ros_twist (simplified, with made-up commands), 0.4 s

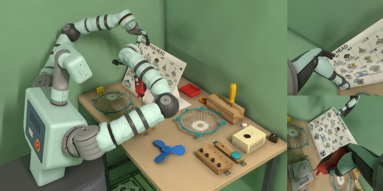R 494 24 251, -2 0 -100, 88 47 -2, 36, tips 12 14 105, 19 63 105, 5 63 105. L 632 219 312, 0 0 -100, -94 -35 0, 81, tips 13 10 103, 18 -89 104, 3 -90 105. Base. Camera -168 -1111 1006, 43 73 -54, 84 -54 -5

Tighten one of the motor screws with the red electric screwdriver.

right_twist: {linear: {x: 0.000, y: 0.000, z: -0.017}, angular: {x: 0.00, y: 0.00, z: 0.00}}
right_gripper: {position: 0.021}
right_thumb: {thumb_x: 0.000, thumb_y: 0.000, thumb_z: 0.000}
right_index: {index_x: 0.000, index_y: 0.000, index_z: 0.000}
right_middle: {middle_x: 0.000, middle_y: 0.000, middle_z: 0.000}
left_twist: {linear: {x: -0.001, y: 0.000, z: 0.001}, angular: {x: 0.00, y: 0.00, z: 0.00}}
left_gripper: {position: 0.081}
left_thumb: {thumb_x: 0.000, thumb_y: 0.000, thumb_z: 0.000}
left_index: {index_x: 0.000, index_y: 0.000, index_z: 0.000}
left_middle: {middle_x: 0.000, middle_y: 0.000, middle_z: 0.000}
cmd_vel: {linear: {x: 0.000, y: 0.000}, angular: {z: 0.000}}
